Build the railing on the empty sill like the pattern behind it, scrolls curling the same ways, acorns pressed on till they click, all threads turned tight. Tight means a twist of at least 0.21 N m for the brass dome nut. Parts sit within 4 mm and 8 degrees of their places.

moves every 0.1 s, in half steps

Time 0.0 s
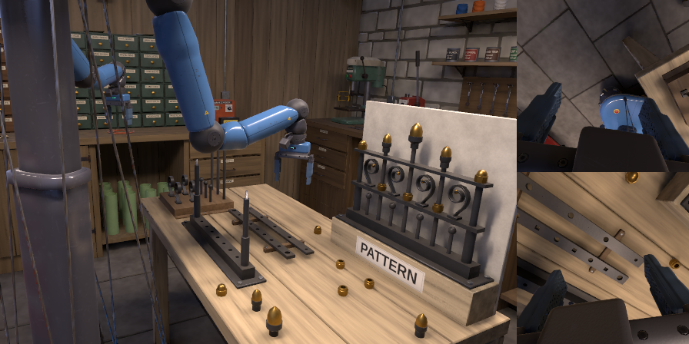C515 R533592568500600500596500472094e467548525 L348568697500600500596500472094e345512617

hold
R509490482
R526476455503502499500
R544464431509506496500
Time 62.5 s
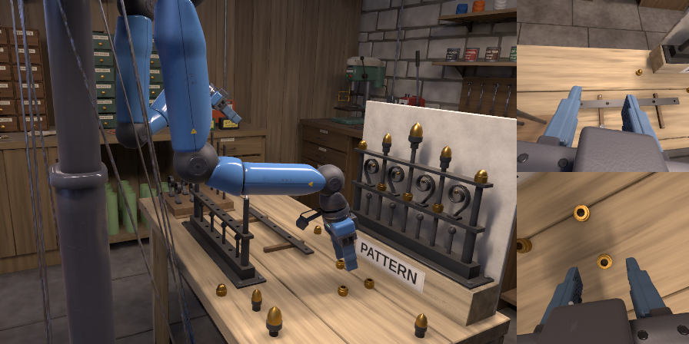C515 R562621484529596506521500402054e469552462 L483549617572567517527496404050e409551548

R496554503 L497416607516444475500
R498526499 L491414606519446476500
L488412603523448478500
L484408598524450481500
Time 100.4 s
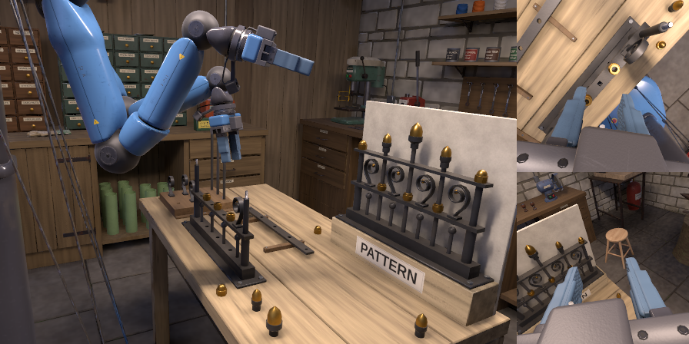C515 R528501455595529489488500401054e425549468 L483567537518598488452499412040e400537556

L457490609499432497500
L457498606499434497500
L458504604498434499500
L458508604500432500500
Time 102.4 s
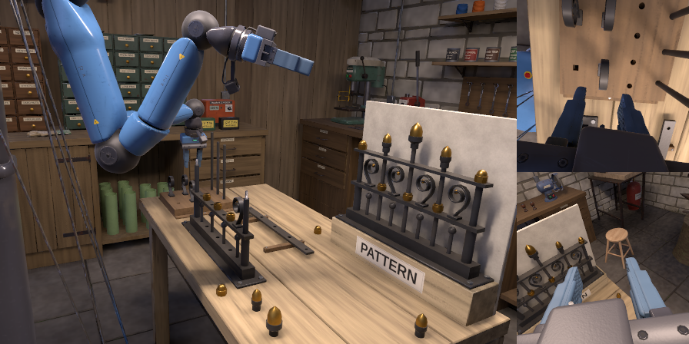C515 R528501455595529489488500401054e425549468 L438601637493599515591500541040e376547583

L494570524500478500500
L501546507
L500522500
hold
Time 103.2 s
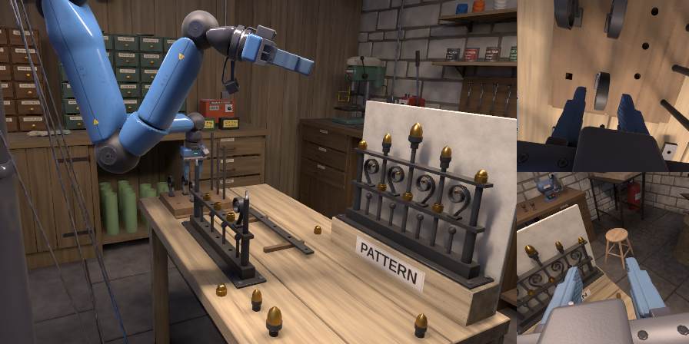C515 R527501455595529489488500401054e425549468 L438613639492599515589500546040e378546585

L501548498
L501534498
L500516500
hold
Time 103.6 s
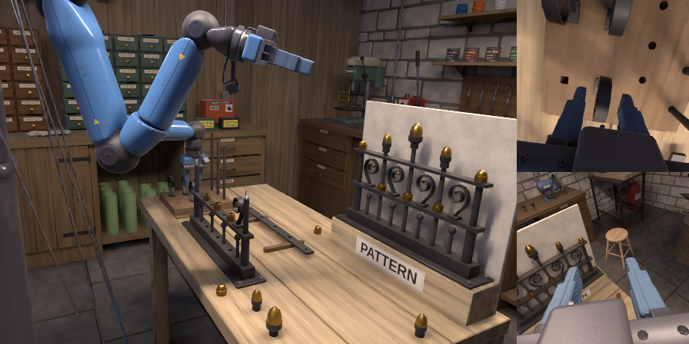C515 R528501455595529489488500401054e425549468 L438620639492599515589500546040e379546585

L500500500
hold
L500500500500500500460
L500498500
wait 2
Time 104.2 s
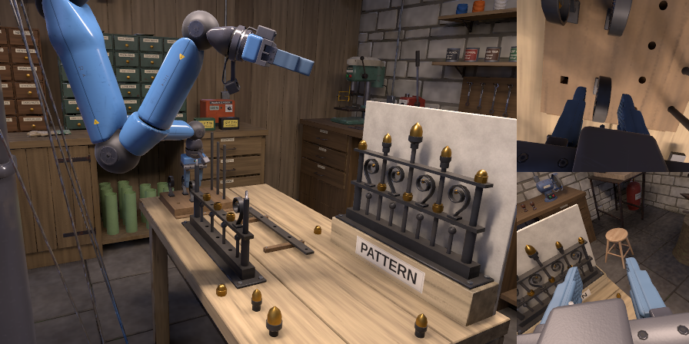C515 R528501455595529489488500401054e425549468 L438620639492599515589500546040e379546585

hold
hold
hold
hold
L500496500
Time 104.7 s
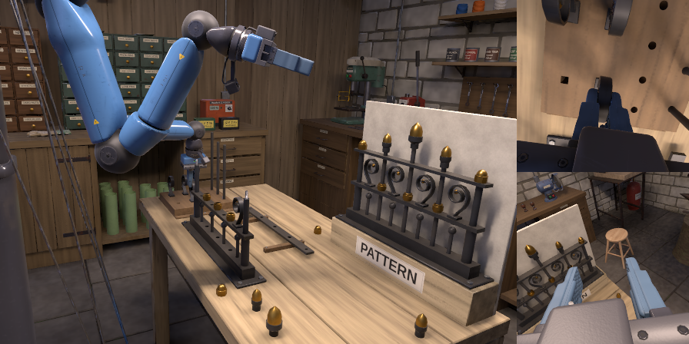C515 R528501455595529489488500401054e425549468 L438620639492599515589500546014e379546585

L500472500
L504444497500502500500
L514422483500516500500
L525414466502534501500
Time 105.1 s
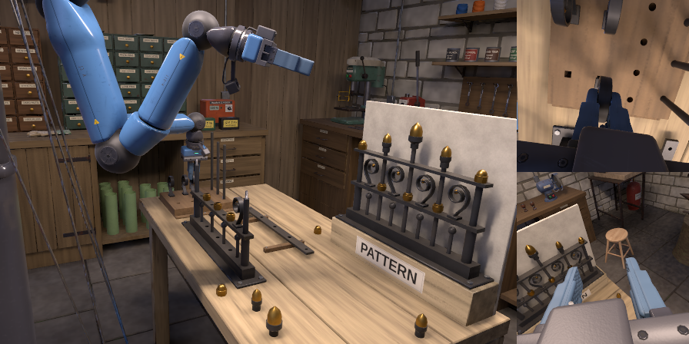C515 R528501456595529489488500401054e425549468 L440609638493599515591500541014e377546584

L539418448504550502500
L548428437504560502500
L549440433504566500500
L549448433505566498500
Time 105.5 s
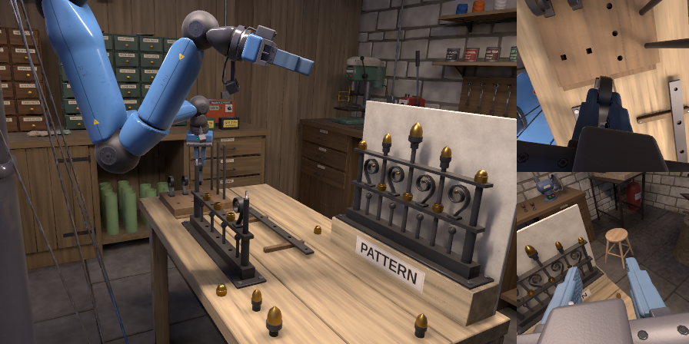C515 R528501455595529489488500401054e425549468 L448594627499598520600500506014e378547579

L545454433505566498500
L541458436504566500500
L540460435505566498500
L538462434504566497500
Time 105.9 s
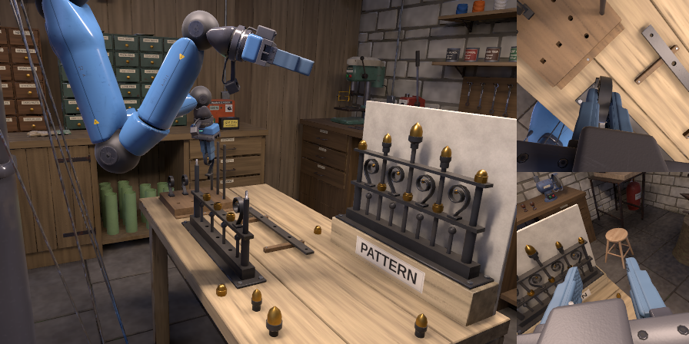C515 R528501455595529489488500401054e425549468 L459583611512597522587500450014e379547575

L533466434501566498500
L530466432501568498500
L526468430501568498500
L524470429501566498500
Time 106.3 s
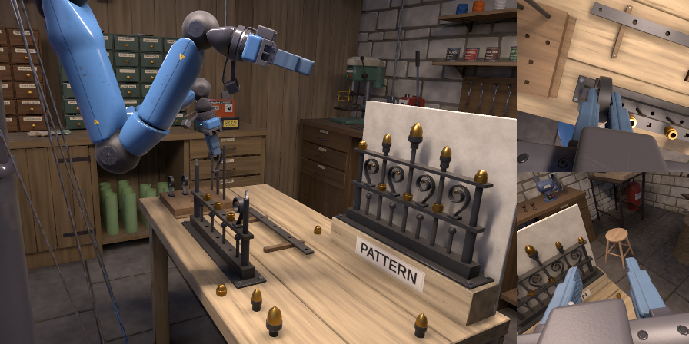C515 R528501455595529489488500401054e425549468 L466576596522596514551500414014e380547572

L521472427500566500500
L517474425500566500500
L517478423499568502500
L516480420498568504500
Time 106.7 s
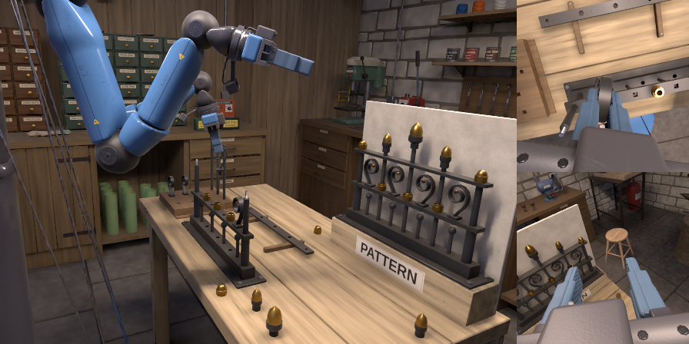C515 R528501455595529489488500401054e425549468 L471571579526597501502501400014e383546570

L513484416500566504500
L512490414502566505500
L512500411502566505500
L513510409502566505500
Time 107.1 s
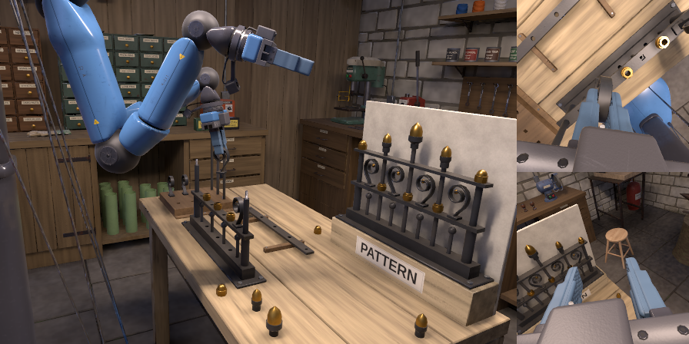C515 R528501455595529489488500401054e425549468 L474569560520598490453500412014e389544566

L513528407504566505500
L515544408504564505500
L515560417503558504500
L513568434502548501500
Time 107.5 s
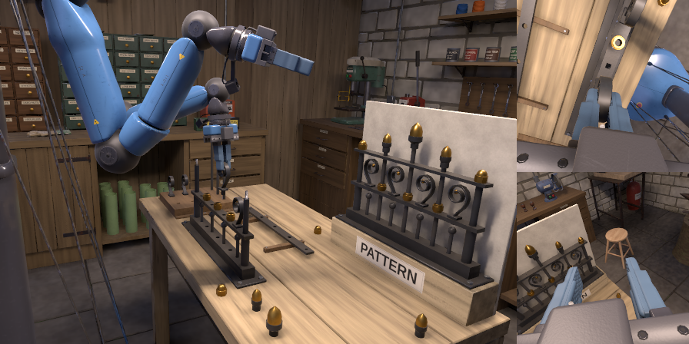C515 R528501455595529489488500401054e425549468 L478579540509599486417500444014e396540560

L506560463500528500500
L502546488
L500526500
hold
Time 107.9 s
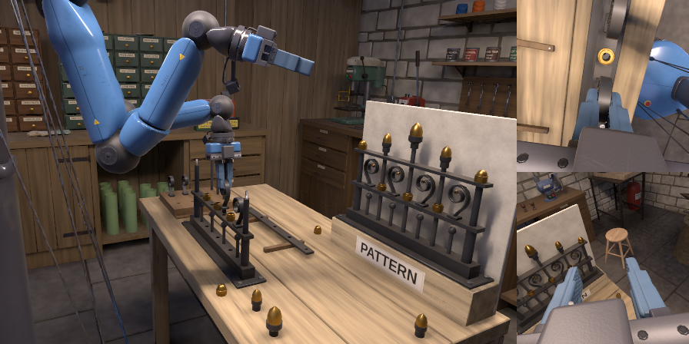C515 R528501455595529489488500401054e425549468 L479589535507599485411499454014e396540558

hold
hold
hold
L499500502
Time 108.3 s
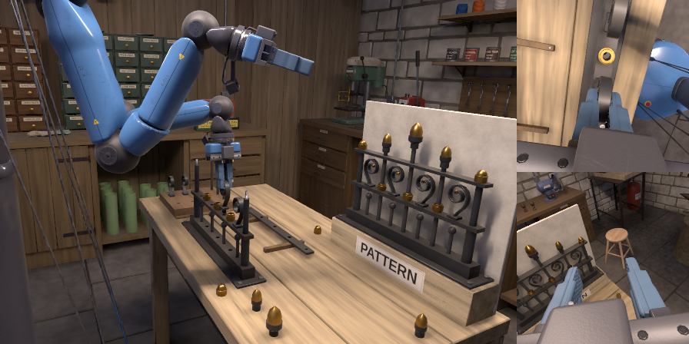C515 R528501455595529489488500401054e425549468 L479589536507599485411500454014e396540558

L498504504
L499506502
L499508502
L500510500
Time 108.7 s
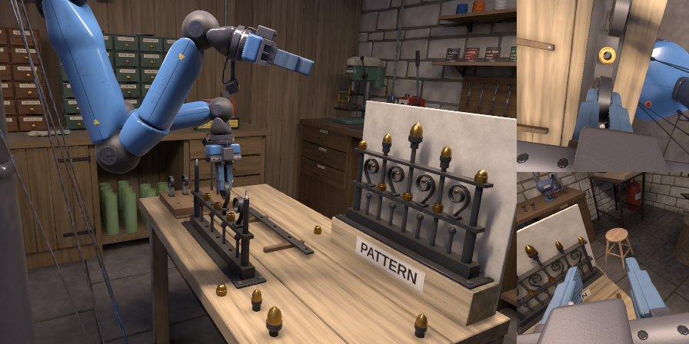C515 R528501455595529489488500401054e425549468 L479591536507599485411500454014e396540559

L500510500
L500510500
L500510500
L499510502
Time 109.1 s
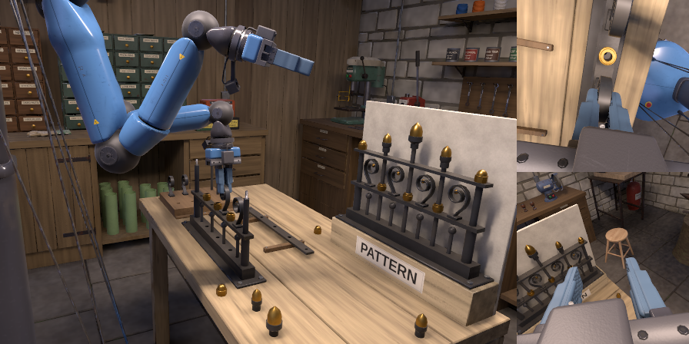C515 R528501455595529489488500401054e425549468 L479593536507599485411499454014e396540559

L499508502
L500504500
hold
hold
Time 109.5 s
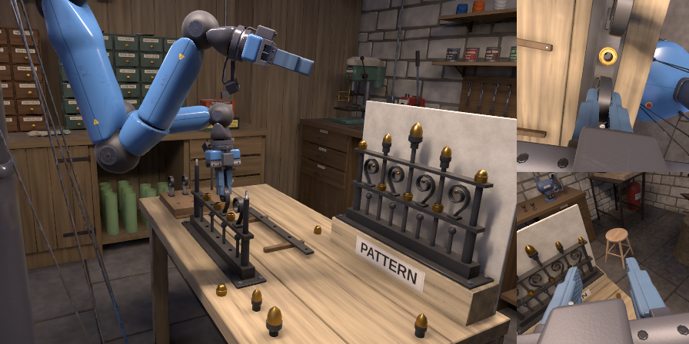C515 R528501455595529489488500401054e425549468 L479594536507599485411500454014e396540559

hold
hold
L499502502
hold
hold
hold
L500500500
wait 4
L500498500
hold
hold
hold
L500500500500500500526
